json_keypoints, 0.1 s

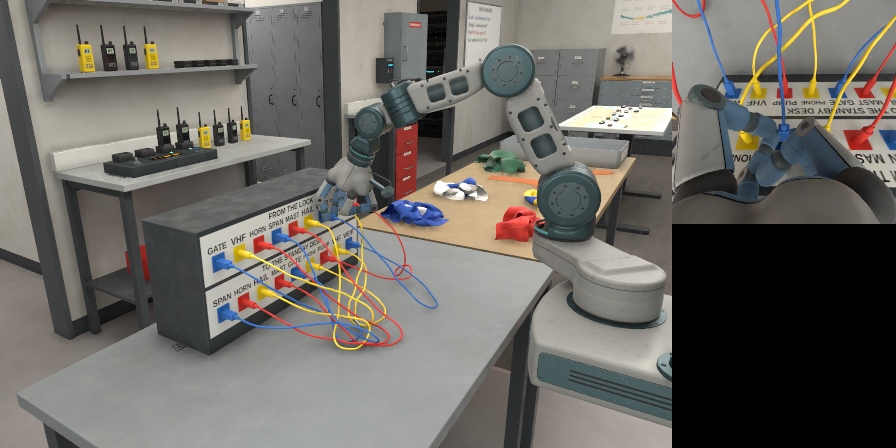R 678 -38 189, 42 -1 -91, 65 70 29, 26, tips 0 -25 127, -23 0 98, 0 20 157, -20 0 157. Base. Camera -8 963 571, 54 -78 -31, -83 -56 -2
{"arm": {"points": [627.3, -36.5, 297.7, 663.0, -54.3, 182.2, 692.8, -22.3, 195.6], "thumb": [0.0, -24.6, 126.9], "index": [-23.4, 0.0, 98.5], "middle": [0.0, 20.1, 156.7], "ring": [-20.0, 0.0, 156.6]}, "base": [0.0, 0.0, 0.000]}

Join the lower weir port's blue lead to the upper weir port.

{"arm": {"points": [635.1, -37.1, 297.5, 676.0, -49.5, 184.4, 695.9, -28.2, 193.3], "thumb": [0.0, -24.7, 127.0], "index": [-23.4, 0.0, 98.4], "middle": [0.0, -0.9, 145.4], "ring": [-0.4, 0.0, 146.0]}, "base": [0.1, 0.0, 0.000]}
